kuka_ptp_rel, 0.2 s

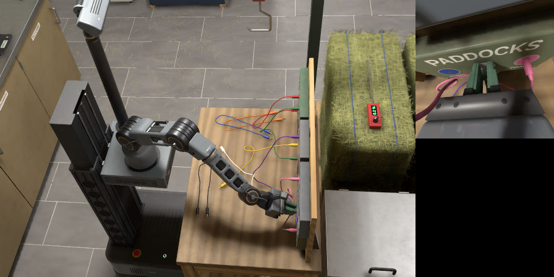R joints 24 53 81 -67 -24 -129, 715 -216 106, 86 3 -51, 3 -100 0, 12. Torso joints 524. Base. Camera 698 -1162 1812, -17 59 -79, 98 14 -10

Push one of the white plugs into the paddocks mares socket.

PTP_REL {A1 -0.03, A2 0.20, A3 -0.29, A4 -0.22, A5 0.07, A6 0.26}
GRIP(26.6)
SET_base({forward -0.4, left 0.0, turn_left -0.01})
